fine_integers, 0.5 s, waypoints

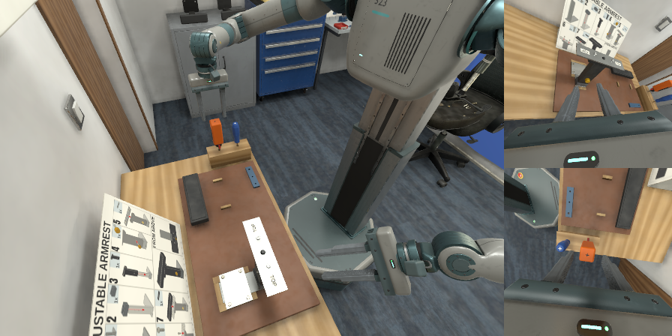R 467 -395 257, 1 1 -100, 96 -27 0, 70. L 513 253 214, 57 -58 -58, -21 -79 57, 43. Base. Camera 782 343 809, -37 -56 -74, -83 56 -1
46742,-39486,25692,-25017,-18895,-193,6962,51300,25258,21358,23340,-82,8487,4326,0,0,0

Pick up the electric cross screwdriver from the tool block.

46637,-39737,25278,-25055,-18984,-75,6962,51289,25277,21369,23328,-77,8485,4327,2,-3,-1
